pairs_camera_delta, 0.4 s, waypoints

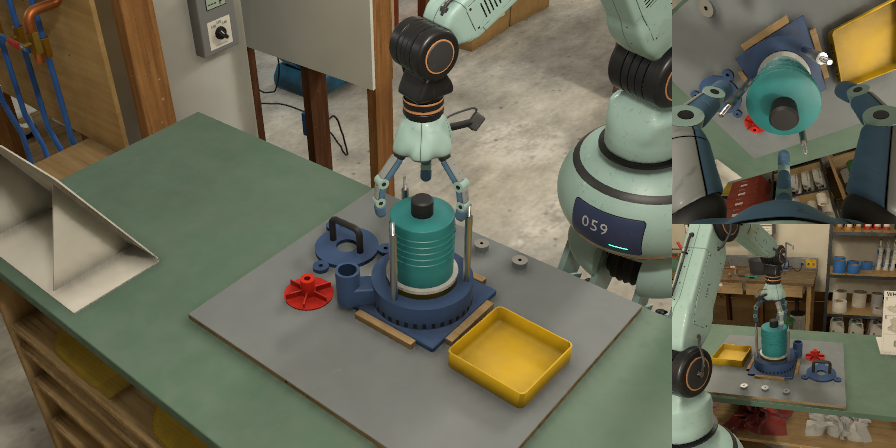R 136 -41 1270, 6 81 58, -16 58 -79, 124, tips 0 -70 147, 60 35 146, -61 35 147. Camera 1802, -6 -81 -58

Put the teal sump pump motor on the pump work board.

position x=+1 y=+35 z=+25 grip=+1 thumb thumb_x=+0 thumb_y=+0 thumb_z=+0 index index_x=+0 index_y=+0 index_z=+0 middle middle_x=+0 middle_y=+0 middle_z=+0
